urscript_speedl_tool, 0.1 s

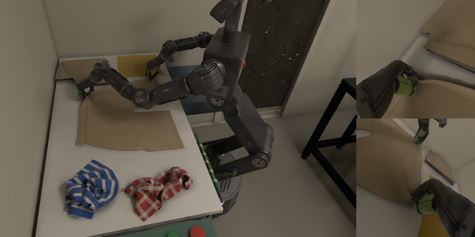R -94 943 1423, -1 100 -1, -97 -1 -23, 0, tips 18 50 119, 22 62 125, 3 58 124, -12 55 122, -28 57 110. L -437 944 1216, -1 100 0, 99 1 -11, 0, tips 13 -49 120, 21 -61 125, 3 -60 125, -13 -55 122, -28 -56 110. Base. Camera 1759, 4 66 75, 100 -6 0

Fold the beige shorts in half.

speedl(in_tool([0.000, 0.000, 0.000, 0.00, 0.00, 0.00]), a=5) # right
rq_move(255) # right
set_thumb([0.000, 0.000, 0.000]) # right
set_index([0.000, 0.000, 0.000]) # right
set_middle([0.000, 0.000, 0.000]) # right
set_ring([0.000, 0.000, 0.000]) # right
set_little([0.000, 0.000, 0.000]) # right
speedl(in_tool([0.000, 0.000, 0.000, 0.00, 0.00, 0.00]), a=5) # left
rq_move(255) # left
set_thumb([0.000, 0.000, 0.000]) # left
set_index([0.000, 0.000, 0.000]) # left
set_middle([0.000, 0.000, 0.000]) # left
set_ring([0.000, 0.000, 0.000]) # left
set_little([0.000, 0.000, 0.000]) # left
set_base([0.000, 0.000, 0.00])
